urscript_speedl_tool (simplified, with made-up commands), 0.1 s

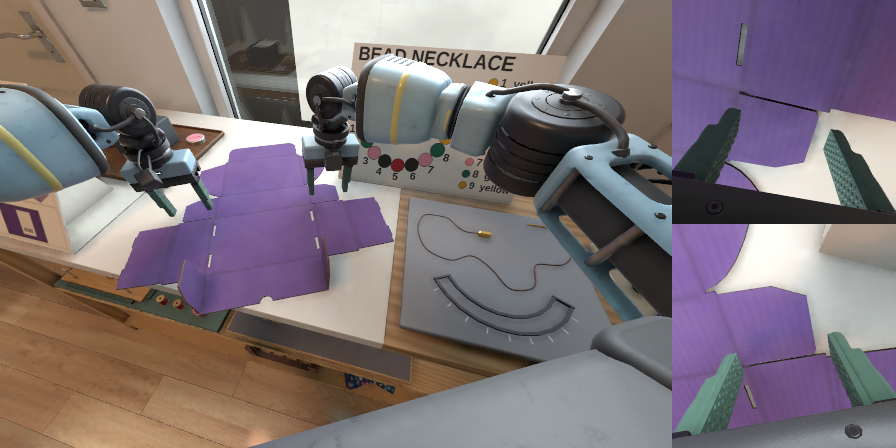R -18 375 437, -6 100 -3, 98 6 21, 69. L -320 375 373, 6 100 -1, -98 6 -20, 68. Base. Head -13 49. Camera 1228, 0 76 65, 100 0 0

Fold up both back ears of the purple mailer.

right: speedl(in_tool([0.015, -0.006, 0.036, 0.00, 0.00, 0.00]), a=5)
right: rq_move(96)
left: speedl(in_tool([-0.018, -0.003, 0.041, 0.00, 0.00, 0.00]), a=5)
left: rq_move(97)
set_base([0.000, 0.000, 0.00])
set_head([0.00, 0.00])
